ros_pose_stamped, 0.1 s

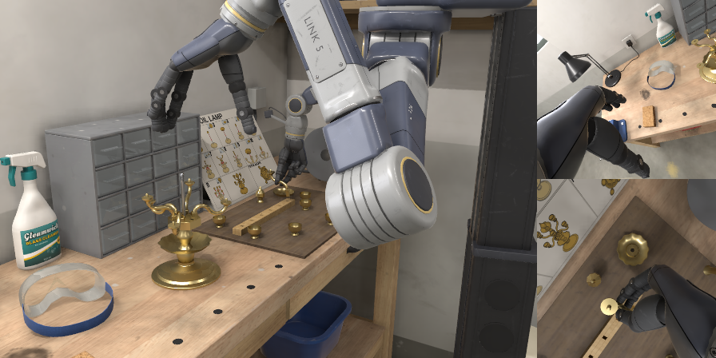R 450 -473 91, 24 61 -75, -12 -75 -65, 5, tips 16 36 125, 24 56 125, 7 56 125, -10 42 56, -22 41 51. L 322 372 414, 0 0 -100, -100 0 0, 96, tips 15 12 123, 21 -106 124, 4 -106 125, -13 -107 122, -28 -104 102. Base. Camera 47 1016 536, 27 -92 -28, -96 -28 0
right_pose: {position: {x: 0.4497, y: -0.4727, z: 0.0908}, orientation: {x: -0.932, y: 0.097, z: -0.092, w: 0.338}}
right_gripper: {position: 0.0047}
right_thumb: {thumb_x: 0.0155, thumb_y: 0.0363, thumb_z: 0.1247}
right_index: {index_x: 0.0237, index_y: 0.0560, index_z: 0.1253}
right_middle: {middle_x: 0.0067, middle_y: 0.0558, middle_z: 0.1253}
right_ring: {ring_x: -0.0101, ring_y: 0.0423, ring_z: 0.0563}
right_little: {little_x: -0.0215, little_y: 0.0415, little_z: 0.0511}
left_pose: {position: {x: 0.3217, y: 0.3719, z: 0.4137}, orientation: {x: 0.707, y: -0.707, z: 0.000, w: 0.001}}
left_gripper: {position: 0.0960}
left_thumb: {thumb_x: 0.0150, thumb_y: 0.0120, thumb_z: 0.1231}
left_index: {index_x: 0.0211, index_y: -0.1057, index_z: 0.1242}
left_middle: {middle_x: 0.0040, middle_y: -0.1062, middle_z: 0.1253}
left_ring: {ring_x: -0.0125, ring_y: -0.1069, ring_z: 0.1215}
left_little: {little_x: -0.0281, little_y: -0.1044, little_z: 0.1022}
base: {forward: 0.0000, left: 0.0000, turn_left: 0.000}

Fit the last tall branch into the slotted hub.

right_pose: {position: {x: 0.4531, y: -0.4351, z: 0.1169}, orientation: {x: -0.936, y: 0.008, z: -0.059, w: 0.346}}
right_gripper: {position: 0.0000}
right_thumb: {thumb_x: 0.0167, thumb_y: 0.0481, thumb_z: 0.1213}
right_index: {index_x: 0.0227, index_y: 0.0510, index_z: 0.1235}
right_middle: {middle_x: 0.0060, middle_y: 0.0493, middle_z: 0.1221}
right_ring: {ring_x: -0.0104, ring_y: 0.0422, ring_z: 0.0564}
right_little: {little_x: -0.0209, little_y: 0.0406, little_z: 0.0518}
left_pose: {position: {x: 0.3219, y: 0.3722, z: 0.4136}, orientation: {x: 0.707, y: -0.707, z: 0.000, w: 0.001}}
base: {forward: -0.0003, left: -0.0001, turn_left: 0.000}
